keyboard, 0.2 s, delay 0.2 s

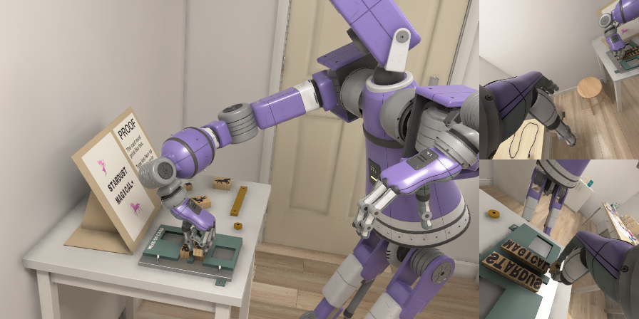R -50 684 989, 0 100 0, 98 0 -18, 9, tips 15 31 124, 15 65 125, 7 44 63, -10 42 56. L 282 384 658, 0 100 0, 99 0 15, 96, tips 15 12 123, 21 -106 124, 4 -106 125, -13 -107 122. Base. Camera 747, 3 40 91, 100 -8 0

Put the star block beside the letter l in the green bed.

R> a1 f8 x9
